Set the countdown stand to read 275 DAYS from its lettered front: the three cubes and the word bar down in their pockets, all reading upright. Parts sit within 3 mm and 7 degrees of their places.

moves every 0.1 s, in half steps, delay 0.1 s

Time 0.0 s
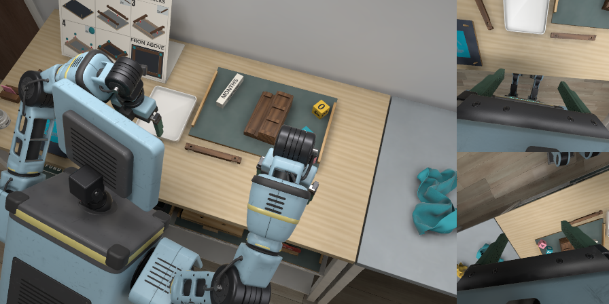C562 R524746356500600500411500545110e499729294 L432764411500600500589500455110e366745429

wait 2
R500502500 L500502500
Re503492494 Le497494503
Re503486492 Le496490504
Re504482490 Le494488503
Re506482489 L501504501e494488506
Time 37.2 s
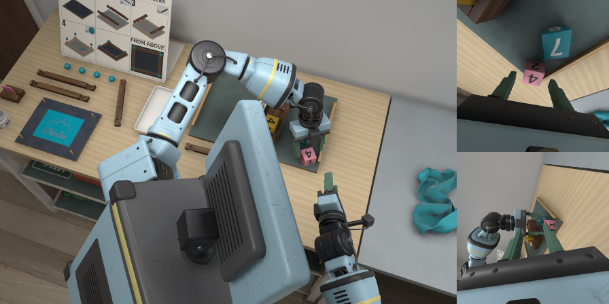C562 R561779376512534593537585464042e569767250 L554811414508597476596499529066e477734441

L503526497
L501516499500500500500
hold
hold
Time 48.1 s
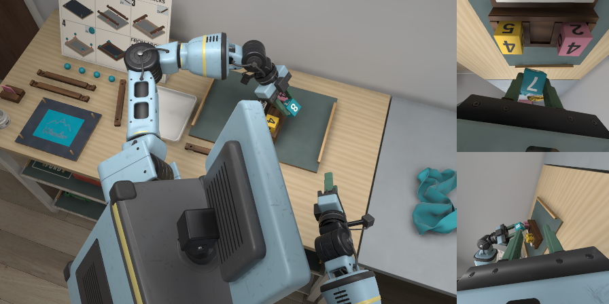C562 R561779376512534593537586464042e569767250 L538790442556578472555491583039e430746449

L473502518477492469500
L476506515477492469500
L479508515477492469500
L483506514477492469500
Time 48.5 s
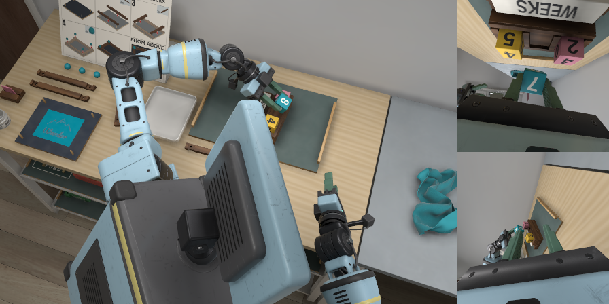C562 R561779376512534593537586464042e569767250 L533790447574557464548493588039e417751446

L489506511479492470500
L491506508479492470500
L494506506483494477500
L496508504489496486500
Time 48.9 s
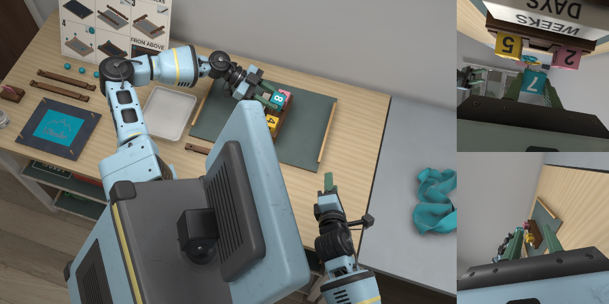C562 R561779376512534593537586464042e569767250 L530792449586534462541498591039e412754444

L499508501496498493500
L500508500
L500506500
L500506500
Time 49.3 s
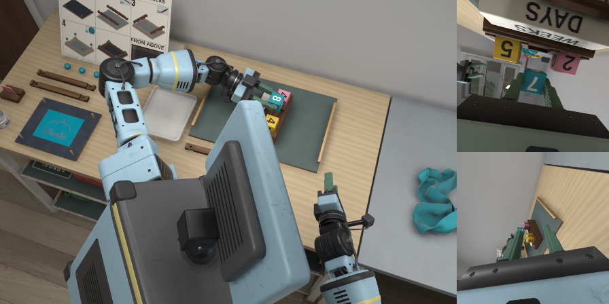C562 R561779376512534593537585464042e569767250 L529794450589526462539500592039e412754444

hold
hold
hold
L499490499
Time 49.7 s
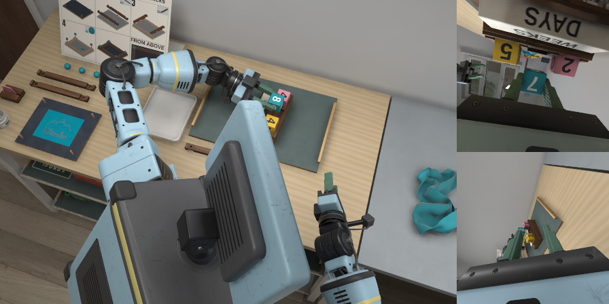C562 R561779376512534593537586464042e569767250 L529795450589526462539500592039e412754444

L499478499
L492458500
L480438500
L460432497
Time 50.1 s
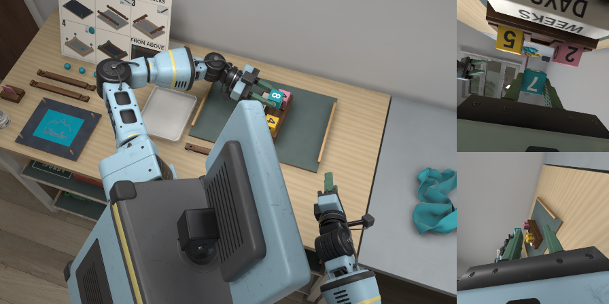C562 R561779377512534593537586464042e569767250 L528788450589526462539500592039e410754443

L441432497
L425440495e435512460
L415448494e431514453
L410456494e432512449
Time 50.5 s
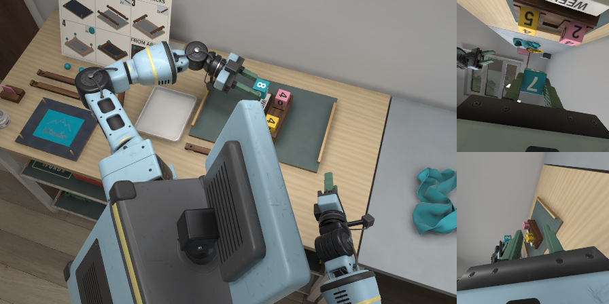C562 R561779376512534593537586464042e569767250 L514774449589526462539500592039e397756437

Re501494499 L408466495e439510447
L415476494e449508452
L428488495e458506457
L451498496e472506469
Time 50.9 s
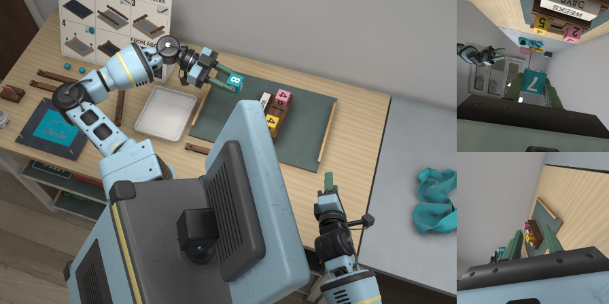C562 R561779376512534593537586464042e569766250 L495767449589526462539500592039e384758426

L470498498e485506482
L487498499e496506493
Le497500497
L500502500
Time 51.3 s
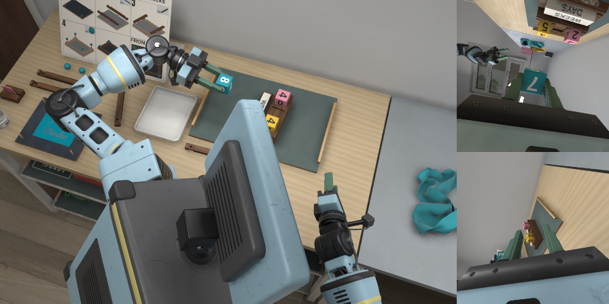C562 R561779376512534593537586464042e569766250 L489767448589526462539500592039e380759421

hold
hold
B500501505
B499501515
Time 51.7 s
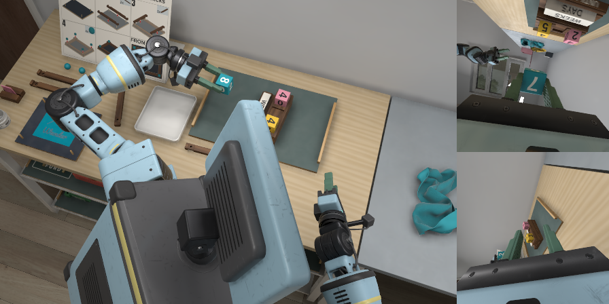C562 R561779377512534593537586464042e569766250 L489767448589526462539500592039e380759421

B499502526
B498503536
B498503545
B498503554
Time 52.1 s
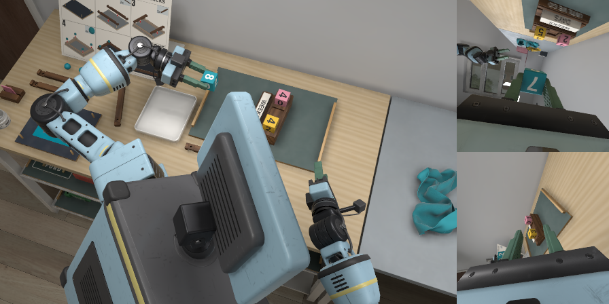C562 R553779387504534594540586467042e572766259 L475767452592526470531500595039e371759416

B497504562
B497505568
B496506573
B496506576
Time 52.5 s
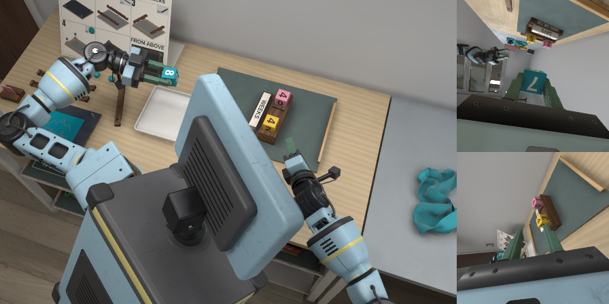C562 R533779407486534593546586475042e575766284 L444767456596526488512500599039e349759402

B496505578
B496505580
B497505579
B497505577
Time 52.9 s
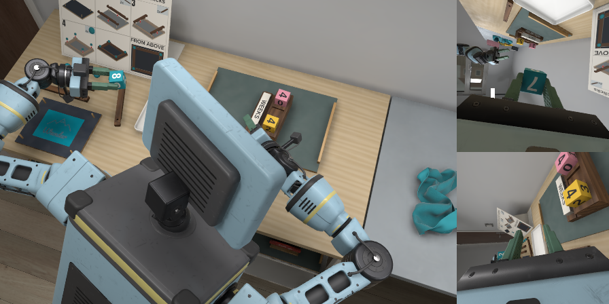C562 R503779426464534587550586487042e573766316 L405767452596526511488500599039e326759377

B497505573
B497505567
B497505562
B497504555
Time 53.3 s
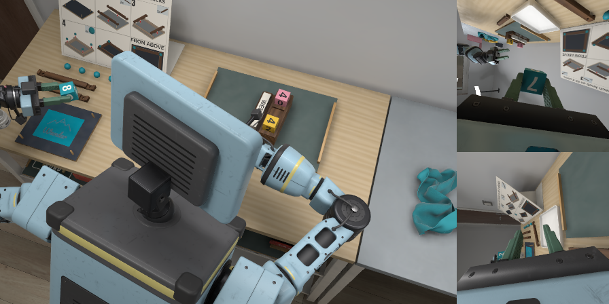C562 R473779436447534577552585498042e565766345 L371767441591526531467500595039e310759350

B498503546
B498503537
B499502527
B499501516
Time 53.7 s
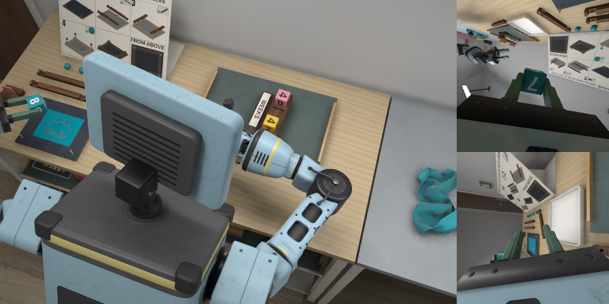C562 R453779439437534570552586505042e556766362 L352767431586526543455500589039e303759331

hold
hold
hold
hold
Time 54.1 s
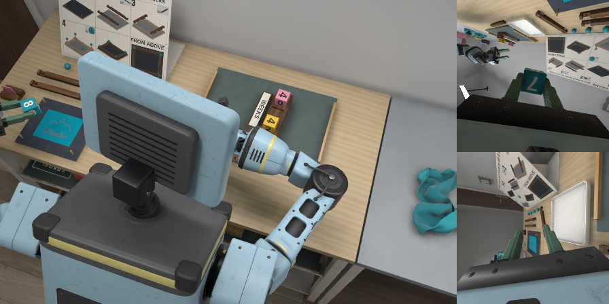C562 R451779439436534568552586506042e554766365 L350767429586526545454500589039e302759327

hold
R510492499497498497520 L511500500501502501500
R523484500493496490500 L525500503501506504500
R544470502489494483500 L549502507503508508500
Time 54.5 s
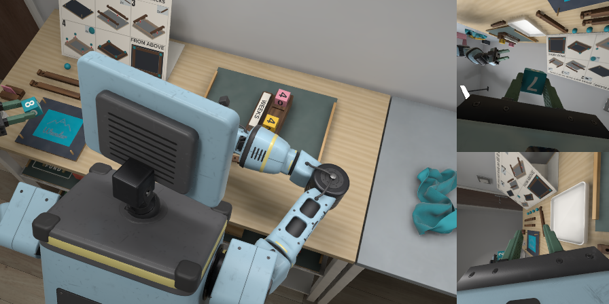C562 R452778439436536567553585505042e555765365 L351767429586526544455499589039e302759327

R564460502483494477500e528388483 L571502509503510511500
R582460503480494474500e528416475 L592502510504514513500
R593472500479492473500e531452469 L603502513504514513500
R599490500477490474500e527468470 L606502516504512513500
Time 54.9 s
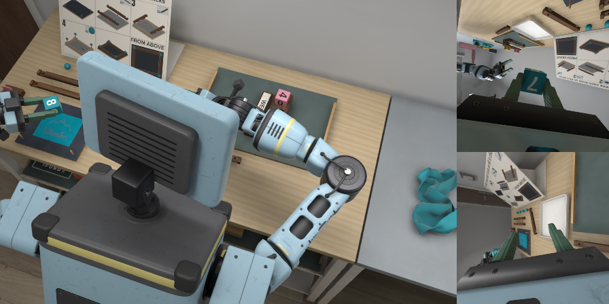C562 R467770440441555559567575498062e560745362 L368768431587532537464493593039e300755334

R599498500477490474500 L606502513504512513500
R591504500480490474500 L607500515506514514500
R575520502480490474500 L605504515504514513500
R551518506483492480500 L606502516504514513500
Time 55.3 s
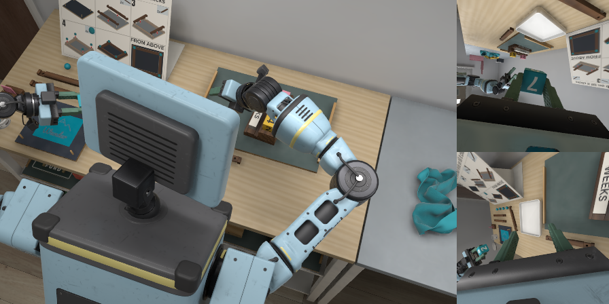C562 R488771439449573545580560493062e565740357 L392768434587540529474487596039e300751351

R528520506487494484500 L607504515504512513500
R511518506493498490500 L607504515504512513500
R501510504 L606502513504512513500
L605500515504512513500
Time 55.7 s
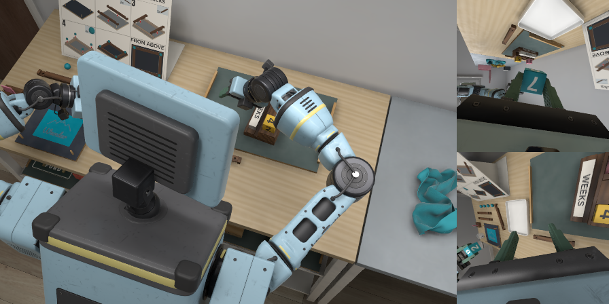C562 R493774441455581537585552491062e563740358 L415769437585547522485482597039e306749373

R499502501e501500501 L607502515504514513500e565486605
Re499496501 L605508515506514511500
L605512515507512513500
L605522515504512513500
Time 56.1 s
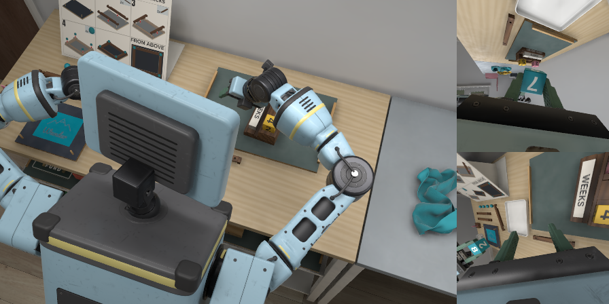C562 R493775441455581537585552491062e563739359 L439770439582555515498477597039e320747396

L602526515504512513500
L602532515504512513500e599488568
L600532516504512513500e600488558
L600534516504514513500e604498551
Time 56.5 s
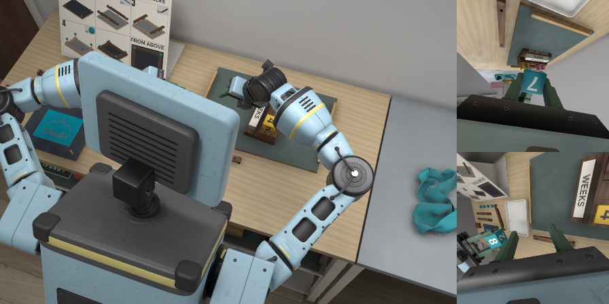C562 R493774441455581537585552491062e563739359 L461776442578562509509475596039e341745413

L599534515506514511500e607504543
L589532513504512513500e599502531
L576524512504510510500e589498522
L552518507503510508500e566500513
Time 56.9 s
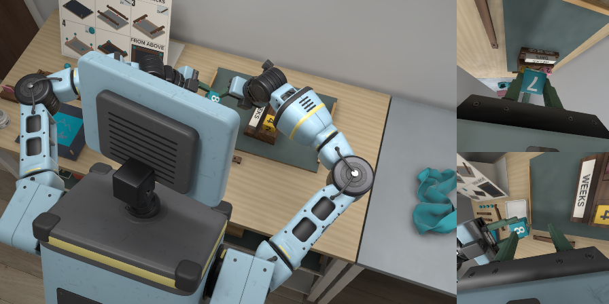C562 R493774441455581537585552491062e563739359 L482783444572569503521473594039e364744422

L530512504503506506500e537502506
L514504503
L504500501
L499498501500500500500
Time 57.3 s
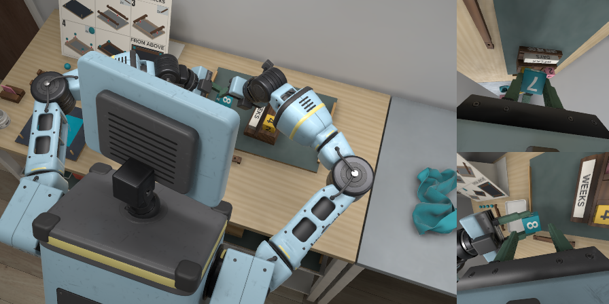C562 R493774441455581537585552491062e563739359 L488785445570572502526472593039e374744424

hold
R500502500
R494510503
R486520506499498501500
R479532513
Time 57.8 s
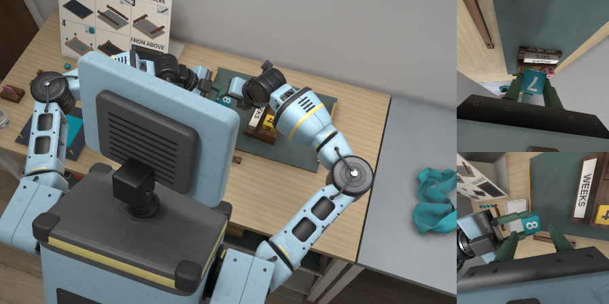C562 R492776441454581537585552491062e563739359 L488785445570572502526472593039e374744424

R474540517
R477538517
R480532514500500500490
R487524510
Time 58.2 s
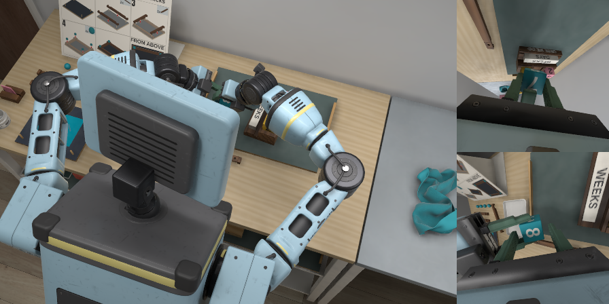C562 R487784445454581536585552492062e559743363 L488785445570572502526472593039e374744424

R493516507
hold
R499502501
R500498500500500500460
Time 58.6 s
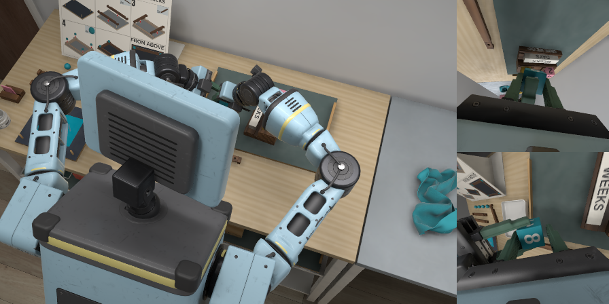C562 R486787446454581536585552491052e557746365 L488785445570572502526472593039e374744424

R500500500500500500460
R500500500500500500460
hold
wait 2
L500500500500500500517
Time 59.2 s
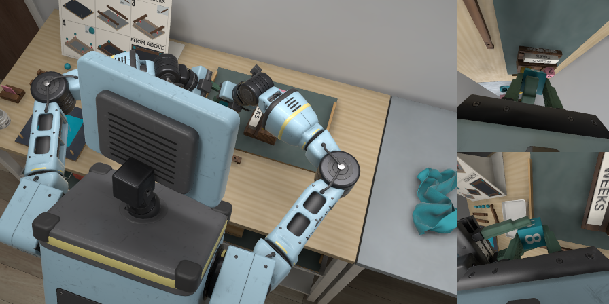C562 R485786446454581536585552492039e557746365 L488785445570572502526472593039e374744424

hold
hold
hold
L497498500
L490490499
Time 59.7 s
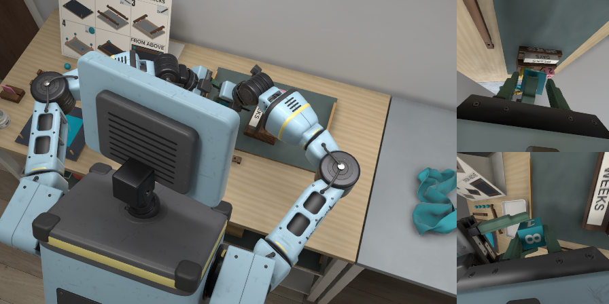C562 R485786446454581536585552492039e557746365 L488785445570572502526472593056e374744424

R506500500497502497500e497492503 L479478499
R514500500494502494500e497482500 L467466498
R530502502489504489500e493482504 L462464498
R551502506483508483500e489476506 L463468500
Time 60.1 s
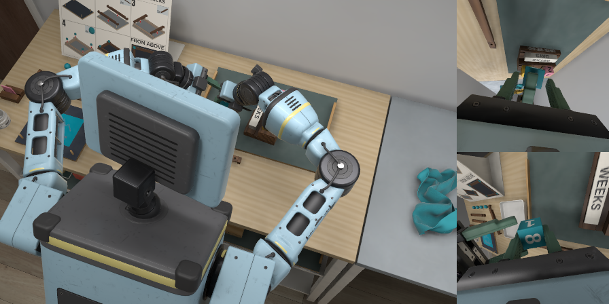C562 R487787446456583535586550490039e557744365 L484781445570572502526472593056e370743423

R569508507477510477500e486482508 L463486503
R583500510479512476500e484474510 L463488506
R592508507477512474500 L465502504
R595496510477510474500 L475494506
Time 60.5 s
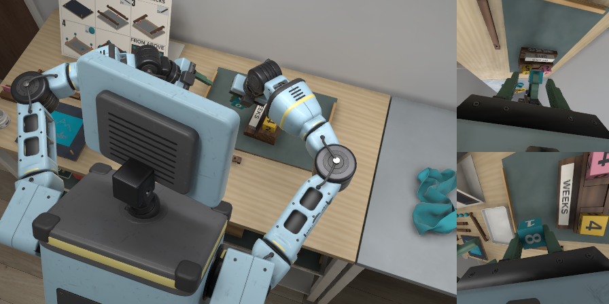C562 R501788447471593524591535477039e554740367 L475777446570572502526473593056e363742422

R593504509475510474500 L484504501
R585506509477512474500
R571516506479510476500
R552530502483508480500 L500500500
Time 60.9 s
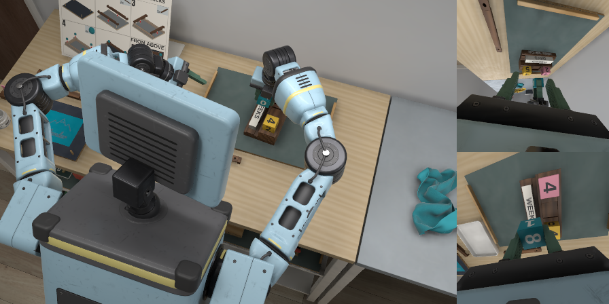C562 R520788449489599509593513466039e548737370 L472776446570572502526472593056e360742421

R533544502489506486500
R516552501e490516510
R503550500
R500532500500500500500
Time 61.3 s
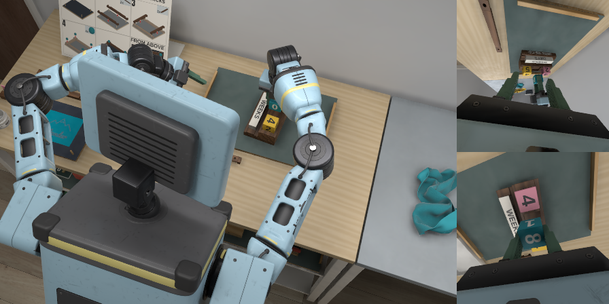C562 R528797449500600500592500461039e543740374 L472776446570572502526472593056e360742421

R500516500
R500508500
hold
hold
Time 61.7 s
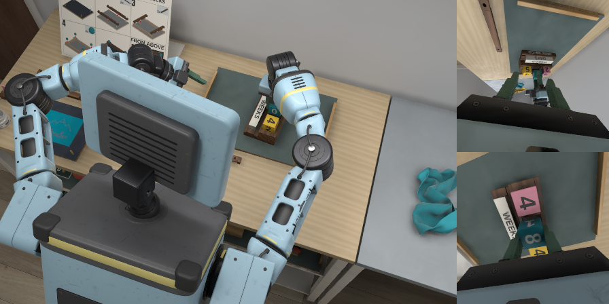C562 R528802449500600500592500461039e543742374 L472776446570572502526472593056e360742421

hold
R500502500
R500504500500502500500
R499508499
R499512499
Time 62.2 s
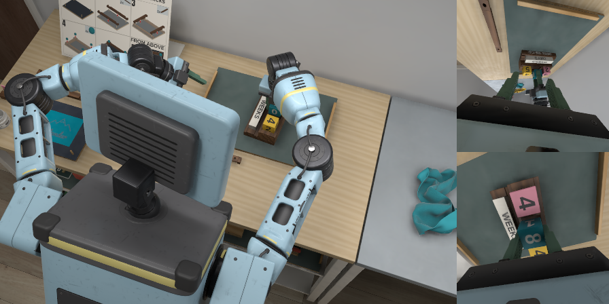C562 R528802449500600500592500460039e543743374 L472776446570572502526472593056e360742421

R501518499
R503520500
R500518500
R500512500
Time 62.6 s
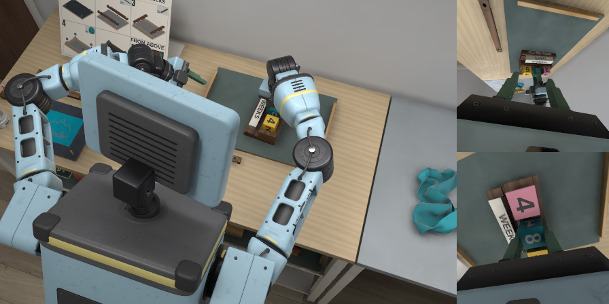C562 R529806449500600500592500460039e544744374 L472776446570572502526472593056e360742421

R500506500
hold
hold
R500502500500500500510
R500500500500500500507
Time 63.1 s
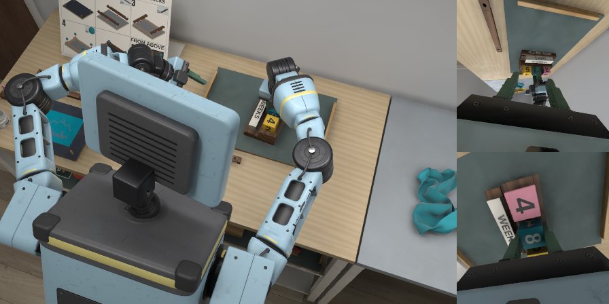C562 R529807449499600500592500460039e544745374 L472776446570572502526472593056e360742421

R500500500
hold
R500492500
R500476500
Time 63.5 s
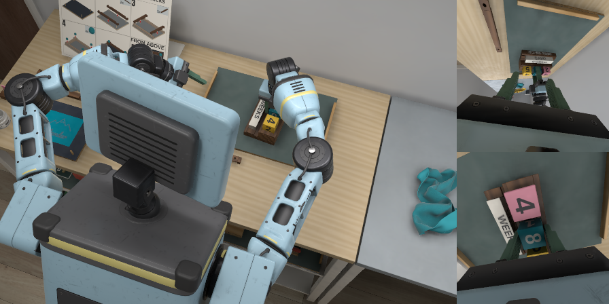C562 R529808449499600500592500460046e544745374 L472776446570572502526472593056e360742421

R500450500
R500422500
R500406494e497448494 Le500498500
R501410487
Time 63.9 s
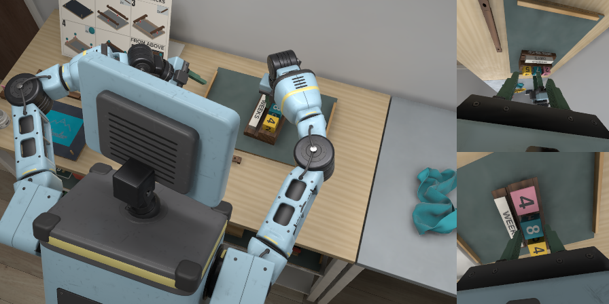C562 R529797449499600500592500460046e544741374 L472776446570572502526472593056e360742421

R509424472
R516444448
R523460432500502500534
R523476427e565476441
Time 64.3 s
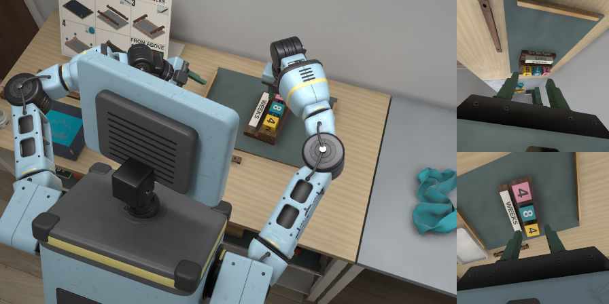C562 R530781443500600500592500460046e550731368 L472776447570572502526473593056e360742421

R520488438
R514496458
R506500477
R501502490
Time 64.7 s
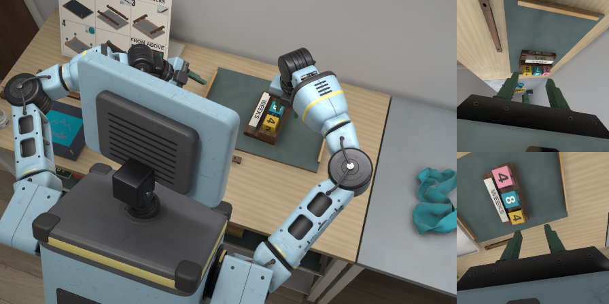C562 R534777430500600500592500460046e561728357 L472776446570572502526472593056e360742421

hold
hold
hold
hold
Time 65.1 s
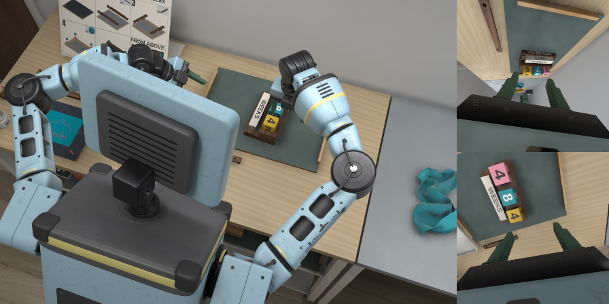C562 R535777428500600500592500460080e562728357 L472776446570572502526472593056e360742421

hold
hold
hold
hold
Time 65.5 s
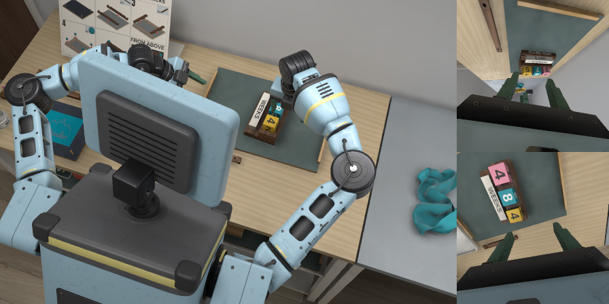C562 R535777428500600500592500460080e562728357 L472776446570572502526472593056e360742421

hold
hold
hold
hold
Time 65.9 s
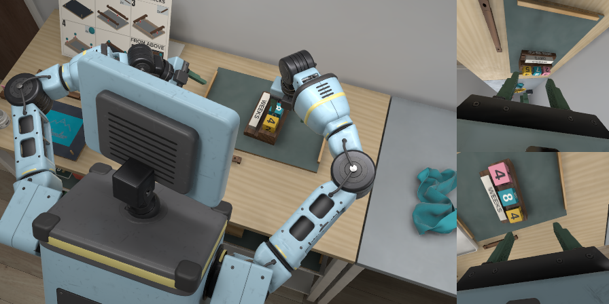C562 R535777428500600500592500460080e562728357 L472776446570572502526472593056e360742421

done
